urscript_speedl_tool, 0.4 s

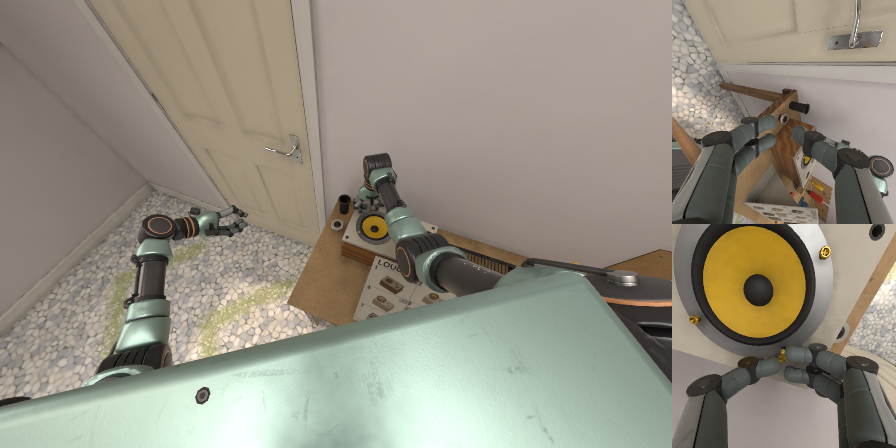R 124 725 494, 0 100 0, -100 0 -2, 2, tips 0 -12 130, 12 9 131, -12 7 130. L -315 639 398, 58 61 54, 44 -79 42, 17, tips 0 17 145, 12 -16 147, -12 -17 147. Base. Camera 1670, 0 86 51, 100 0 0

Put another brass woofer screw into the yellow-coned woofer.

speedl(in_tool([0.002, 0.002, 0.013, 0.00, 0.00, 0.00]), a=5) # right
rq_move(252) # right
set_thumb([0.000, 0.000, 0.000]) # right
set_index([0.000, 0.000, 0.000]) # right
set_middle([0.000, 0.000, 0.000]) # right
speedl(in_tool([0.000, 0.000, 0.000, 0.00, 0.00, 0.00]), a=5) # left
rq_move(222) # left
set_thumb([0.000, 0.000, 0.000]) # left
set_index([0.000, 0.000, 0.000]) # left
set_middle([0.000, 0.000, 0.000]) # left
set_base([0.000, 0.000, 0.000])
